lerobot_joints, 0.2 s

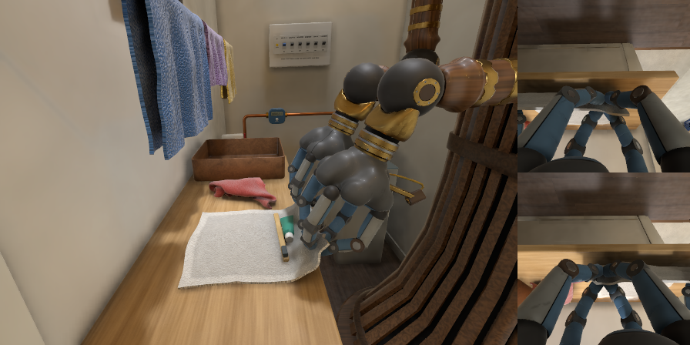R joints -31 -8 -18 100 -21 -76 5, 448 73 913, 42 0 -91, 64 71 30, 6, tips 0 -13 176, 12 -2 175, -2 12 175, -14 3 175. L joints 9 -27 -5 115 0 -63 -50, 447 244 914, 42 0 -91, -64 71 -29, 8, tips 0 15 175, 13 1 174, -2 -13 174, -13 -3 174. Torso joints 667. Base. Camera 534 632 1202, 3 -93 -36, -100 -2 -3
{"right_j1.pos": -31.0, "right_j2.pos": -7.7, "right_j3.pos": -17.9, "right_j4.pos": 99.5, "right_j5.pos": -21.2, "right_j6.pos": -75.7, "right_j7.pos": 5.4, "right_grip.pos": 3, "right_thumb_x.pos": 0.0, "right_thumb_y.pos": -13.3, "right_thumb_z.pos": 176.0, "right_index_x.pos": 11.8, "right_index_y.pos": -1.9, "right_index_z.pos": 175.0, "right_middle_x.pos": -2.4, "right_middle_y.pos": 12.4, "right_middle_z.pos": 174.9, "right_ring_x.pos": -14.0, "right_ring_y.pos": 2.9, "right_ring_z.pos": 175.4, "left_j1.pos": 8.8, "left_j2.pos": -26.8, "left_j3.pos": -4.7, "left_j4.pos": 114.8, "left_j5.pos": 0.1, "left_j6.pos": -63.4, "left_j7.pos": -50.4, "left_grip.pos": 4, "left_thumb_x.pos": 0.0, "left_thumb_y.pos": 14.7, "left_thumb_z.pos": 175.4, "left_index_x.pos": 12.7, "left_index_y.pos": 1.5, "left_index_z.pos": 173.9, "left_middle_x.pos": -1.6, "left_middle_y.pos": -13.0, "left_middle_z.pos": 173.6, "left_ring_x.pos": -13.2, "left_ring_y.pos": -2.5, "left_ring_z.pos": 173.6, "t1.pos": 666.6, "forward.pos": 0.0, "left.pos": 0.0, "turn_left.pos": 0.0}

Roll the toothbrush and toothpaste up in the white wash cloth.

{"right_j1.pos": -29.3, "right_j2.pos": -4.0, "right_j3.pos": -16.5, "right_j4.pos": 98.1, "right_j5.pos": -14.0, "right_j6.pos": -81.4, "right_j7.pos": 1.0, "right_grip.pos": 0, "right_thumb_x.pos": 0.0, "right_thumb_y.pos": -6.2, "right_thumb_z.pos": 172.0, "right_index_x.pos": 1.5, "right_index_y.pos": -0.4, "right_index_z.pos": 169.1, "right_middle_x.pos": -0.4, "right_middle_y.pos": 2.4, "right_middle_z.pos": 168.9, "right_ring_x.pos": -3.7, "right_ring_y.pos": 0.1, "right_ring_z.pos": 169.7, "left_j1.pos": 8.8, "left_j2.pos": -21.9, "left_j3.pos": -5.5, "left_j4.pos": 113.6, "left_j5.pos": -0.9, "left_j6.pos": -73.2, "left_j7.pos": -49.4, "left_grip.pos": 0, "left_thumb_x.pos": 0.0, "left_thumb_y.pos": 8.8, "left_thumb_z.pos": 172.4, "left_index_x.pos": 5.9, "left_index_y.pos": -0.3, "left_index_z.pos": 170.3, "left_middle_x.pos": -0.5, "left_middle_y.pos": -6.9, "left_middle_z.pos": 170.2, "left_ring_x.pos": -5.8, "left_ring_y.pos": 0.0, "left_ring_z.pos": 169.7, "t1.pos": 666.6, "forward.pos": -0.1, "left.pos": 0.0, "turn_left.pos": 0.0}
